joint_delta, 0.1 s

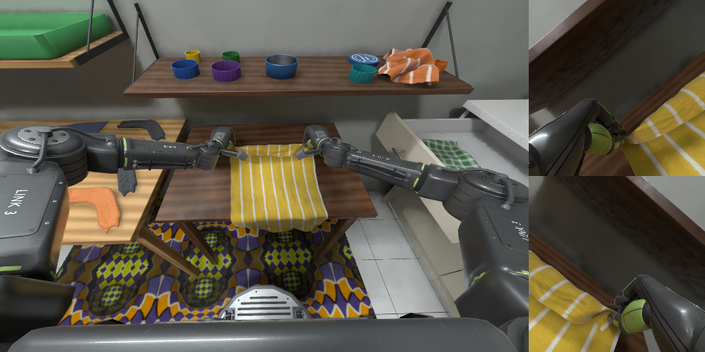R joints 71 43 -90 90 2 -40 86, 668 -182 859, 53 7 -84, 84 11 54, 0, tips 14 36 125, 22 50 125, 4 51 126, -13 48 122, -27 49 110. L joints 91 30 -121 88 2 -45 113, 669 122 856, 53 -7 -85, -84 12 -53, 0, tips 13 -39 125, 22 -49 125, 4 -50 125, -13 -47 122, -27 -49 109. Torso joints 363. Base. Head -1 50. Camera 102 -2 1327, 64 -1 -77, -2 -100 0

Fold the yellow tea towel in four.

R500494499488502506499500t505535483i496480490m501490493r500499500l500500500 L497495500488501507501500t506464482i497518491m501508496r500500500l500499500 B499500500
